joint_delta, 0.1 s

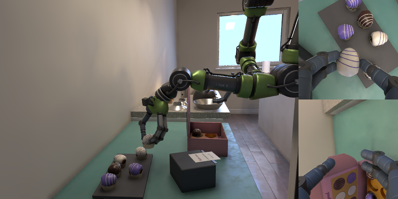R joints -82 -45 121 -94 -96 -83, 309 -196 196, 78 -25 -57, -58 4 -81, 44, tips 0 -31 146, 12 29 147, -12 30 147. L joints -7 6 93 7 -53 134, 615 194 120, 28 32 -91, 75 -66 0, 32, tips 0 25 144, 12 -22 146, -12 -25 147. Torso joints 786. Base. Camera 567 939 394, 6 -98 -18, -100 -5 -4

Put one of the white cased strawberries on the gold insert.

R502500500500502500501t500499500i500500500m500500500 L508417652525426468485t500494499i500507498m500506498 B500500500
